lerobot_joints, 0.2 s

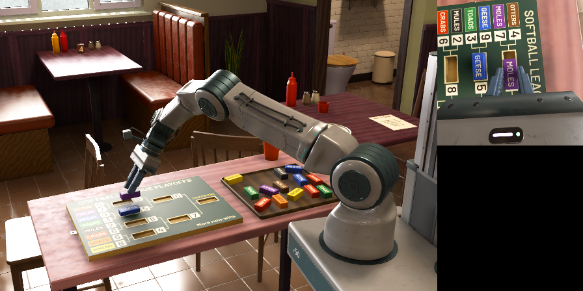R joints 49 68 -27 60 68 62 73, 493 -569 61, 53 9 -84, 18 -98 0, 24. Torso joints 436. Base. Camera 594 856 748, -24 -90 -37, -97 26 -1
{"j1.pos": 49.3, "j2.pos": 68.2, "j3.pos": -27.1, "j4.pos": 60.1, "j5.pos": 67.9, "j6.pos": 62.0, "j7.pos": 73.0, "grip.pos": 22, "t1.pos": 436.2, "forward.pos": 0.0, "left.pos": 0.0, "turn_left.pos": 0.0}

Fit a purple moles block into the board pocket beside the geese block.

{"j1.pos": 48.1, "j2.pos": 69.5, "j3.pos": -27.3, "j4.pos": 58.2, "j5.pos": 68.2, "j6.pos": 61.4, "j7.pos": 74.1, "grip.pos": 0, "t1.pos": 436.2, "forward.pos": 0.0, "left.pos": 0.0, "turn_left.pos": 0.0}
